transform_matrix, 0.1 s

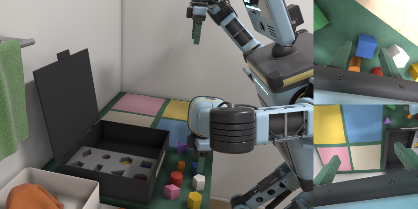R 406 -149 443, 0 0 -100, 0 100 0, 110. L 373 124 42, 0 0 -100, -17 99 0, 56. Base. Camera 509 960 629, 3 -92 -40, -100 -6 6
right matrix: -1.000 0.001 0.001 0.406 0.001 1.000 0.001 -0.149 -0.001 0.001 -1.000 0.443; gripper: 0.110
left matrix: -0.986 -0.168 0.001 0.373 -0.168 0.986 0.004 0.124 -0.001 0.004 -1.000 0.042; gripper: 0.056
base: 0.000 0.000 0.000

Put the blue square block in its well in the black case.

left matrix: -0.986 -0.168 0.001 0.372 -0.168 0.986 0.004 0.124 -0.001 0.004 -1.000 0.036
